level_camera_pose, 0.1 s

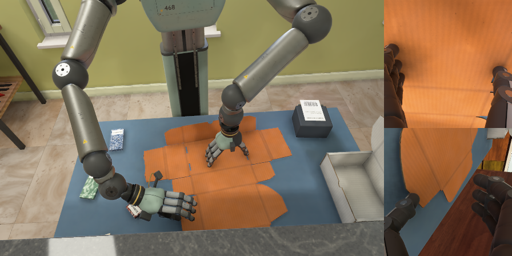R -69 786 311, 83 54 -15, 53 -84 -9, 76, tips 0 -51 145, 23 43 146, 0 43 146, -23 43 146. L 87 841 556, -1 100 -1, 99 1 17, 126, tips 0 76 145, 23 -73 147, 0 -74 147, -23 -74 147. Base. Camera 858, -4 77 64, 100 6 0
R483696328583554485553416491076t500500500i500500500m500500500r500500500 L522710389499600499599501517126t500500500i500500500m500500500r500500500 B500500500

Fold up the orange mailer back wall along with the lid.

R486693328584553486552415490061t500509501 L522715390500600500599500515116t500476507i500513504m500506502r500504502
